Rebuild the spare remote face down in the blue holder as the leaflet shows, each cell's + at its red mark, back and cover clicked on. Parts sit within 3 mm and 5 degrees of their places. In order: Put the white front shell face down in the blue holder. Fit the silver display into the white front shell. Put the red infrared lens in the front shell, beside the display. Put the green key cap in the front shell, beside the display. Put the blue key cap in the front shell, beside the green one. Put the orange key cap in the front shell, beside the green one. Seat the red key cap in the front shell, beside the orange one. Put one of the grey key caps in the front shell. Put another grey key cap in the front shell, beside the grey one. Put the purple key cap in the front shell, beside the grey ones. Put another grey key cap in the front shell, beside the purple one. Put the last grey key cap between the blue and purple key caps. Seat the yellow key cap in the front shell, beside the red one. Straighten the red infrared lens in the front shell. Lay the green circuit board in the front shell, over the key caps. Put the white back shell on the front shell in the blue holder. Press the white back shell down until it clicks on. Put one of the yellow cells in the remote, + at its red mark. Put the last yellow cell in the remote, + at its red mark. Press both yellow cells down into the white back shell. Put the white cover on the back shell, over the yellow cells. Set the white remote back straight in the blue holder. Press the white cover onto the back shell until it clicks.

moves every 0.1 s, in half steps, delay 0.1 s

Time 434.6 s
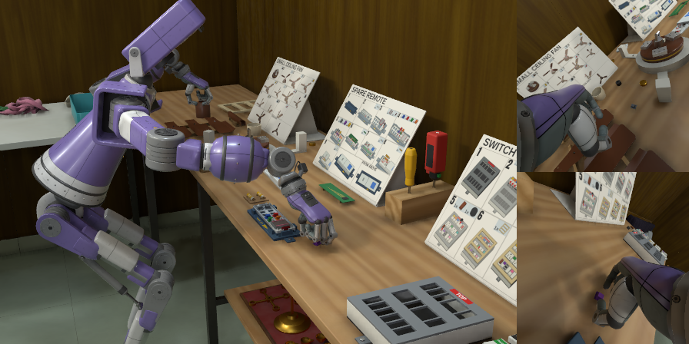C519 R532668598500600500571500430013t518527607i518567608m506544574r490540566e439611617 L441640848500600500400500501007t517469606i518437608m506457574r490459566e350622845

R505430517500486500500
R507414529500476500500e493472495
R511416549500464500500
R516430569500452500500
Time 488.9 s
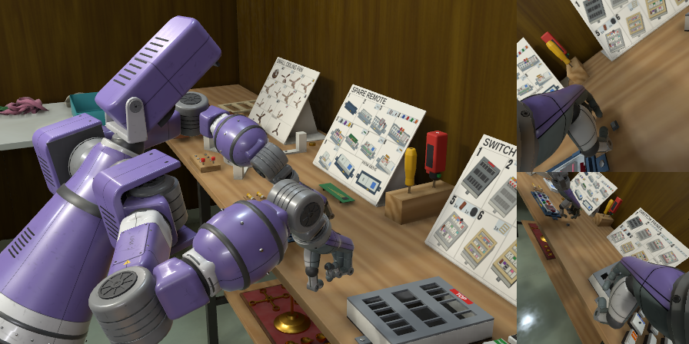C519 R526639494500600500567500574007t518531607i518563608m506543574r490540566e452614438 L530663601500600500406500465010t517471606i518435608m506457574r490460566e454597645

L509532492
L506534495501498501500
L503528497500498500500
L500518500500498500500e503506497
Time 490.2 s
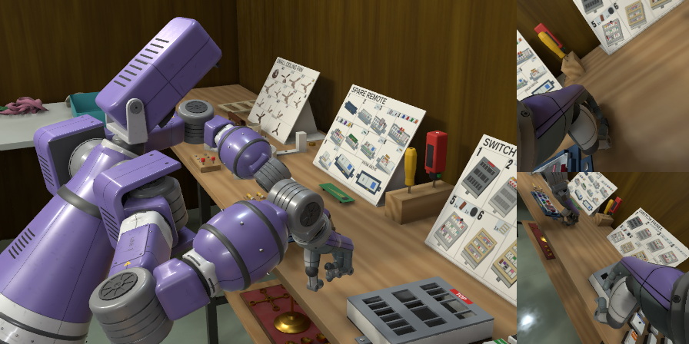C519 R526639494500600500567500574007t518531607i518563608m506543574r490540566e452614438 L531671599500600501407500462003t517467606i518439608m506457574r490460566e457601642

Lt500499500i501505500
Lt500498500i500505500
Lt500500499i500501499
Lt501497498i501503497m500500498r500500498
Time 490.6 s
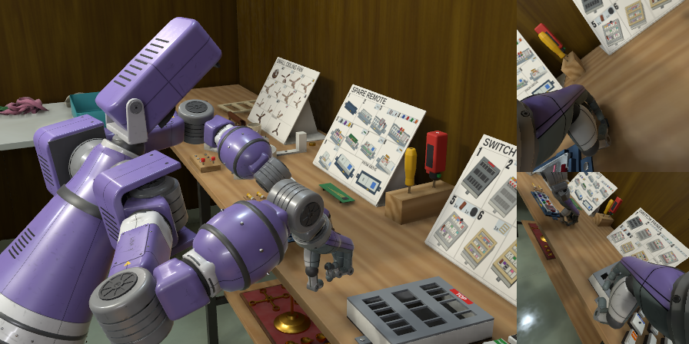C519 R526639494500600500567500574007t518531607i518563608m506543574r490540566e452614438 L531671599500600501407500462001t517466606i518443609m506457574r490460566e457601642

Lt501494496i501506495m500500497r500500497
Lm500500497
Lt500493497i501508497m500500497r500500497
Lm500500497r500500497
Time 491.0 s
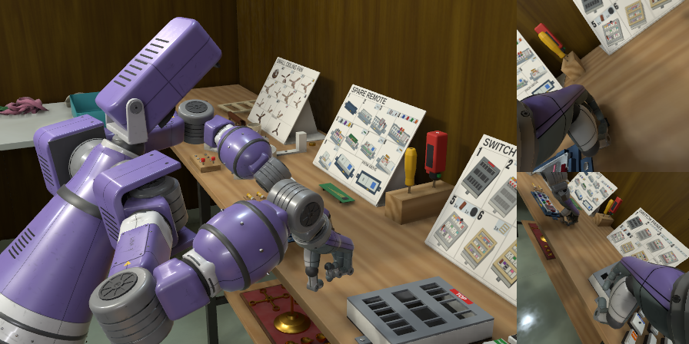C519 R526639494500600500567500574007t518531607i518563608m506543574r490540566e452614438 L531671600500600501407500462001t518466606i518443608m506457571r490460562e457601642

Lm500500497
L500500500m500500497r500499497
L500496500
L500488500i502508495m500500497r500499497
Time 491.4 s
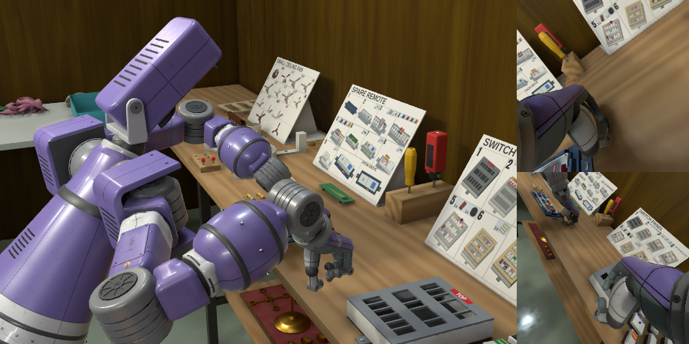C519 R526639494500600500567500574007t518531607i518563608m506543574r490540566e452614438 L531671600500600501407500462001t517466606i518443608m506456567r490459559e457601642

L499476501
L496458504
L494440511m500499498r500499499e485462510
L486428520503500500500e479452516
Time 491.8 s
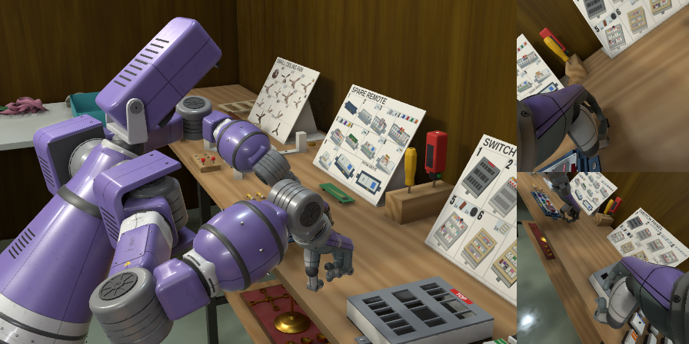C519 R526639494500600500567500574007t518531607i518563608m506543574r490540566e452614438 L530663601500600501407500462001t517466606i519443608m506456564r490458557e455596644

L480426528504502502500e471446518
L469434543507502505500e460452527
L457450557510502505500
L446466572512502505500
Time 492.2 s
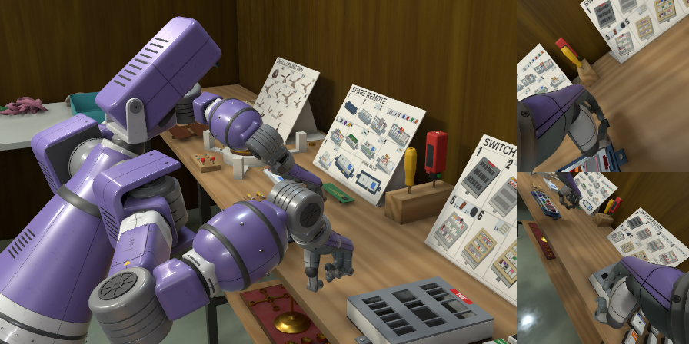C519 R526640494500600500567500574007t518531607i518563608m506543574r490540566e452615438 L524649609498600505407500463001t517466606i519443608m506455563r490457556e447587649

L440484580514502507500
L441506581512502508500e438492544
L443520580511502506500e438500541
L444538573510502505500e439512540
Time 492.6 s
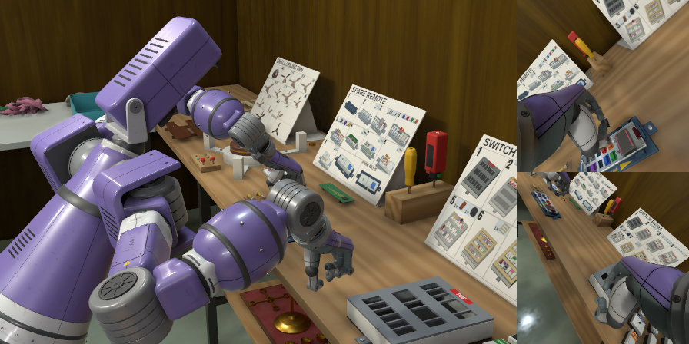C519 R526639494500600500567500574007t518531607i518563608m506543574r490540566e452614438 L512649626495599514406500465001t517466606i519443608m506455563r490457556e434585659

L449552566508500503500e450524534
L461554553
L470554542
L478544530501500501500
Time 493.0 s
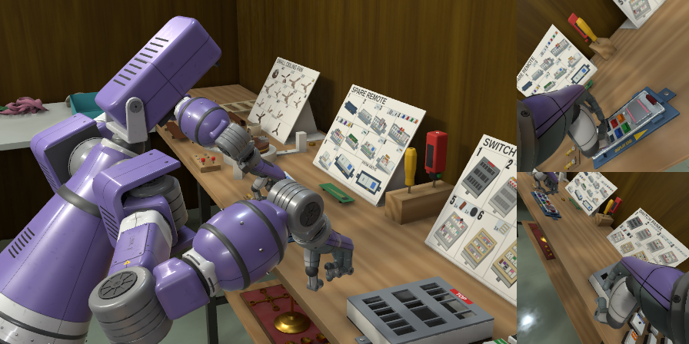C519 R526639494500600500567500574007t518531607i518563608m506543574r490540566e452614438 L503660638494598518406500465001t517466606i519443608m506455563r490457556e425591665

L486528518
L493514507
hold
L500500500
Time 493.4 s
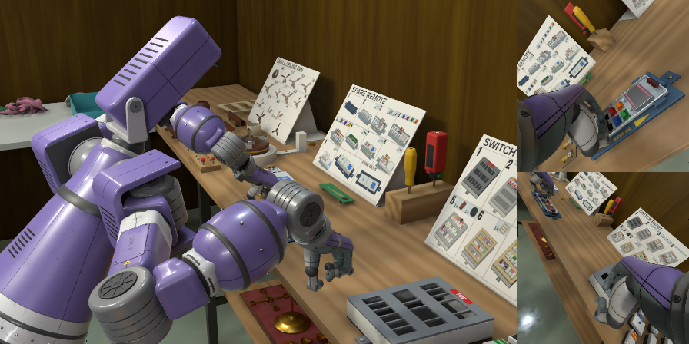C519 R526639494500600500567500574007t518531607i518563608m506543574r490540566e452614438 L501664640493598518406500465001t517466606i519443608m506455563r490457556e423593667

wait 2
L500504503500502500500
L498510504
L498514504
L499514501
L500510500
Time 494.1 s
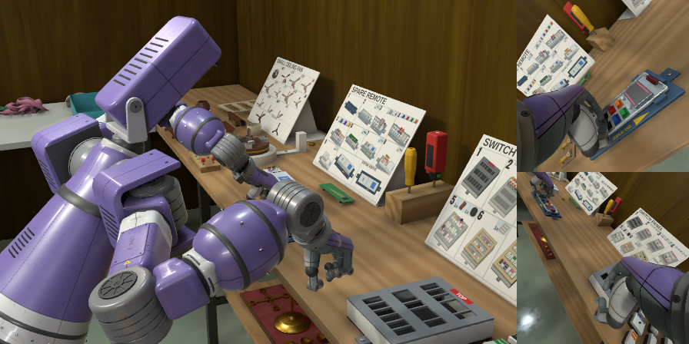C519 R526639494500600500567500574007t518531607i518563608m506543574r490540566e452614438 L501666641493598518406500466001t517466606i519443608m506455563r490457556e423595667

L499506499
hold
L496502498
Lt502493497
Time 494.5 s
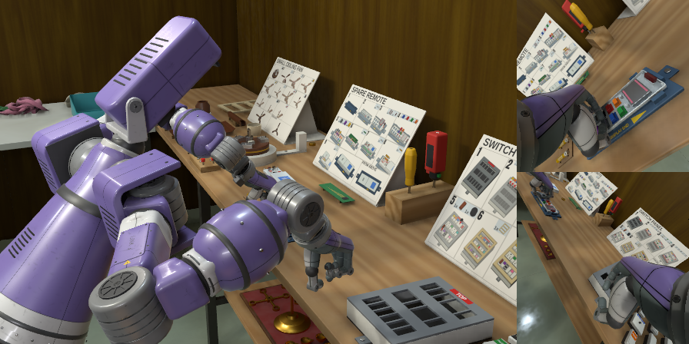C519 R526639494500600500567500574007t518531607i518563608m506543574r490540566e452614438 L501667641493598518406500466001t517466606i519443608m506455563r490457556e423595667

hold
L500502497
L503500497497500497500
L502500496495500497500
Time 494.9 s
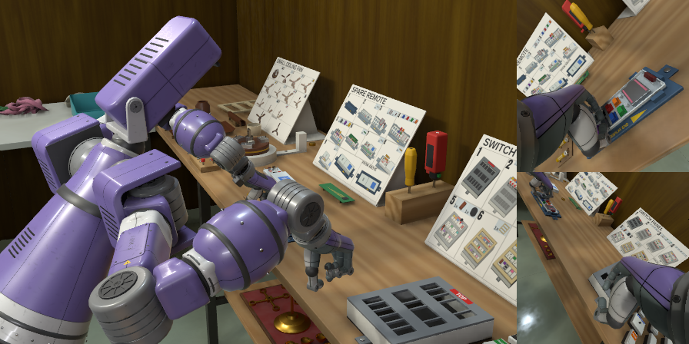C519 R526639494500600500567500574007t518531607i518563608m506543574r490540566e452614438 L500667640493598518406500466001t518466606i519443608m506455563r490457556e423595667

L502500496492502497500
L501502499490502498500
L500504500492500497500
L500502500495500497500
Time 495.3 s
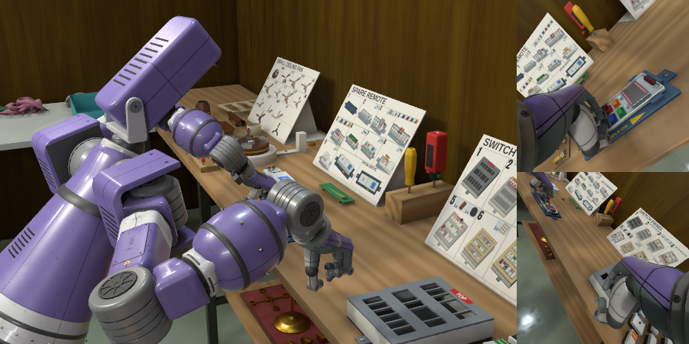C519 R526639494500600500567500574007t518531607i518563608m506543574r490540566e452614438 L501667640496599512406500467001t518466606i519443608m506455563r490457556e420597668

hold
hold
Lt501495498i501506497
Lt500498499i500502499
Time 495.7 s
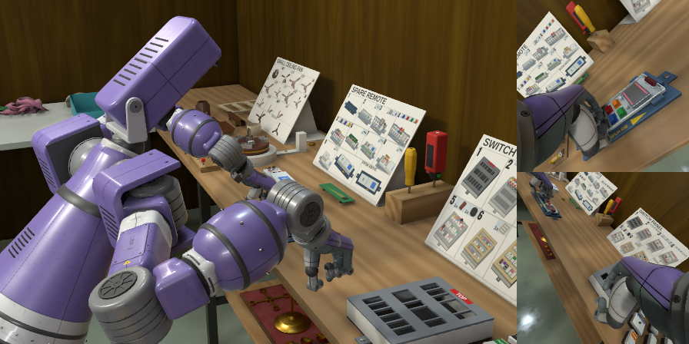C519 R526639494500600500567500574007t518531607i518563608m506543574r490540566e452614438 L501667640497599511406501467001t518466606i519443608m506455563r490457556e419597669

Lt500501500i500499500
Lt500502500
Lt500503500i500498500
Lt500504500i499495500m500500502r500501501
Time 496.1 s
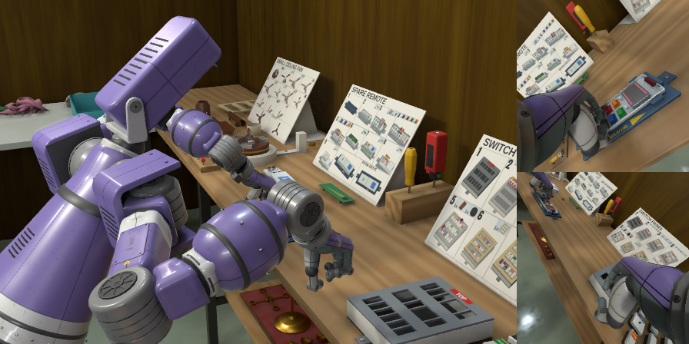C519 R526639494500600500567500574007t518531607i518563608m506543574r490540566e452614438 L501667640497599511406501467003t518467606i519442608m506455563r490457556e420597668

Li499495500m500501503r500501502
hold
hold
hold
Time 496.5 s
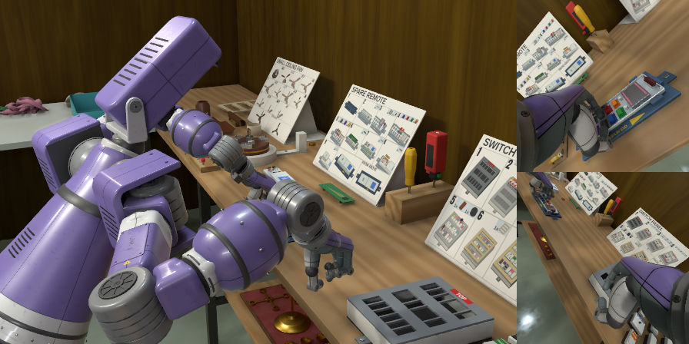C519 R526639494500600500567500574007t518531607i518563608m506543574r490540566e452614438 L501667640497599511406501467008t518470606i518437608m506456566r490458558e420597668

L500496500i500499500
L500488500e501488499
Re501498501 L501470501t500499500m500500503r500501503e497476497
L501452501m500500505r500501505
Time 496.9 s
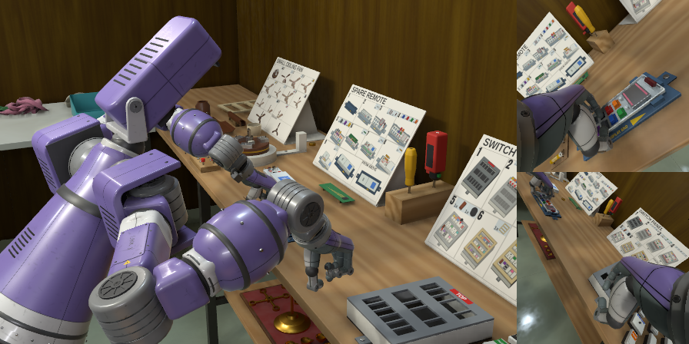C519 R526639494500600500567500574007t518531607i518563608m506543574r490540566e451614438 L501665640497599511406501467009t518471606i518437608m506456566r490458558e419595668

L500428500m500500506r500501506
L500412500i499500500m500500505
L500418500r500500503e488458492
L500440500e491464492
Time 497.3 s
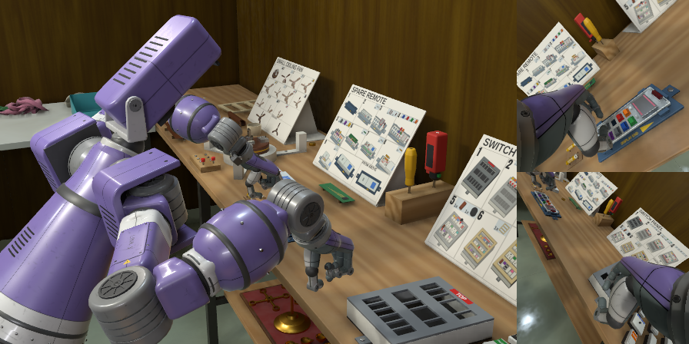C519 R526639494500600500567500574007t518531607i518563608m506543574r490540566e452614438 L501650640497599511406501467008t518470606i518436608m506457573r490460565e416587667

L500470500e496482496
hold
Lm500500501
hold
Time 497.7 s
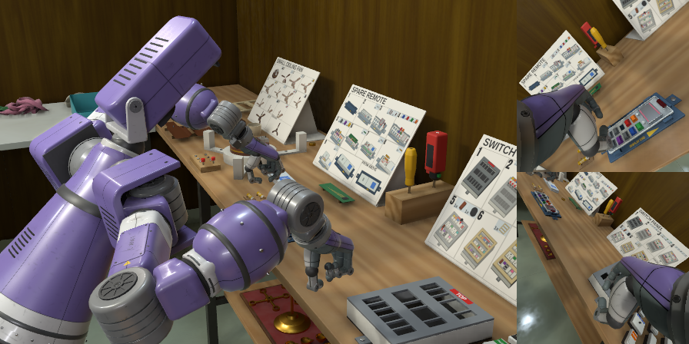C519 R526639494500600500567500574007t518531607i518563608m506543574r490540566e452614438 L501644640497599511406501467008t518470606i518436608m506457574r490459566e416584667

hold
B501502499
B503505497
B505508494
B506512491
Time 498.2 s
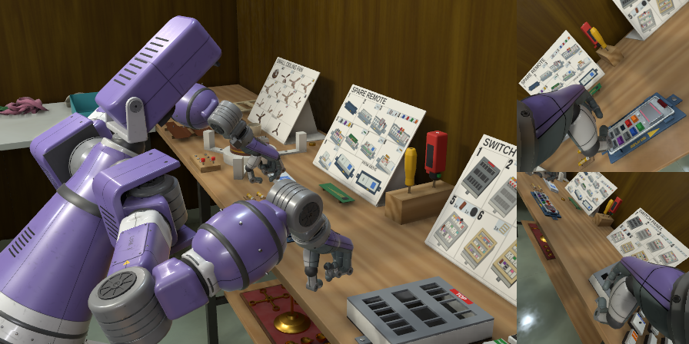C519 R525639495500600500568500574007t518531607i518563608m506543574r490540566e451614439 L502644641497599511405501467008t518470606i518436608m506457574r490459566e417585669

B508515488
B510518486
B512521484
B514524482
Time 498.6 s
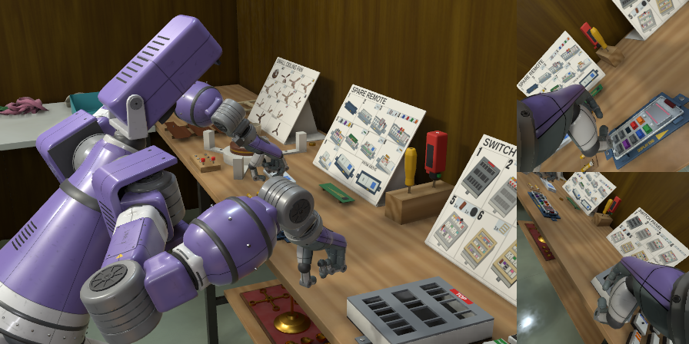C519 R523640498500600500570500571007t518531607i518563608m506543574r490540566e446614446 L505644645497599511404501471008t518470606i518436608m506457574r490459566e421585676

B516527480
B517529478
B518531476
B519533474
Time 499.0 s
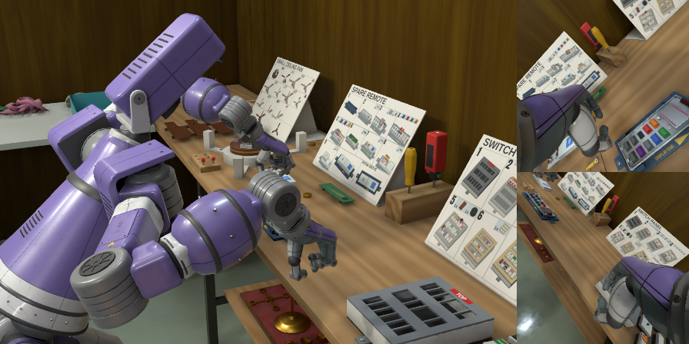C519 R519639504500600500575500566007t518531607i518563608m506543574r490540566e439614457 L510644653498599511403501477008t518470606i518436608m506457574r490459566e428585689

B521535473
B522537472
B523539471
B523540470
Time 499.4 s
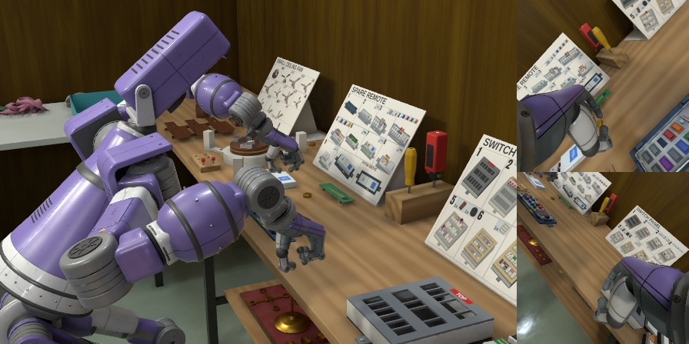C519 R514639513500600500580500560007t518531607i518563608m506543574r490540566e431614472 L517645661499599511401501485008t518470606i518436608m506457574r490459566e439585704

B523540470
B524540469
L500500500 B524540469
B524540469
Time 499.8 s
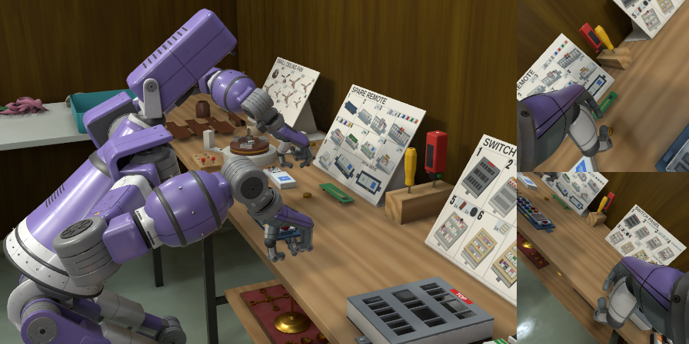C519 R510639523500600500585500553007t518531607i518563608m506543574r490540566e423614489 L526645670500599511400501494008t518470606i518436608m506457574r490459566e452585719

B523540470
B523540470
B523539470
B522537471
